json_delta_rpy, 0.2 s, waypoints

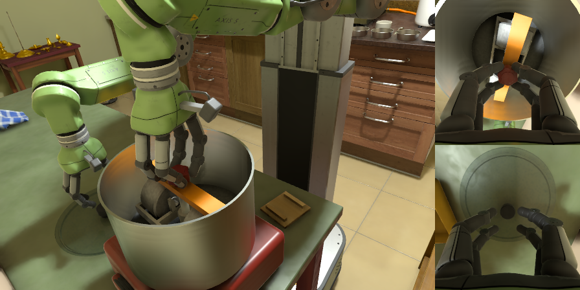R 585 -194 80, 0 0 -100, 99 -11 0, 34, tips 18 -25 147, 18 25 146, -18 25 146, -18 -25 146. L 565 93 250, 0 0 -100, 100 10 0, 12, tips 19 14 146, 18 -14 146, -18 -13 146, -18 14 146. Base. Camera 801 392 535, -63 -56 -54, -61 78 -10

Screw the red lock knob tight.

{"right": {"position": {"x": -0.4, "y": 0.1, "z": 0.2}, "thumb": {"thumb_x": 0.0, "thumb_y": 0.2, "thumb_z": -0.3}, "index": {"index_x": 0.0, "index_y": 0.3, "index_z": 0.1}, "middle": {"middle_x": 0.0, "middle_y": 0.4, "middle_z": -0.2}, "ring": {"ring_x": 0.0, "ring_y": -0.3, "ring_z": 0.1}}, "left": {"position": {"x": 0.1, "y": 0.4, "z": 1.3}, "rotation": {"roll": 0.0, "pitch": 0.1, "yaw": -26.5}, "grip": 0.00, "thumb": {"thumb_x": -0.5, "thumb_y": -9.1, "thumb_z": -3.8}, "index": {"index_x": 0.0, "index_y": 15.6, "index_z": -6.7}, "middle": {"middle_x": 0.0, "middle_y": 14.1, "middle_z": -5.9}, "ring": {"ring_x": 0.0, "ring_y": -13.6, "ring_z": -5.9}}, "base": {"forward": 0.1, "left": 0.0, "turn_left": 0.0}}
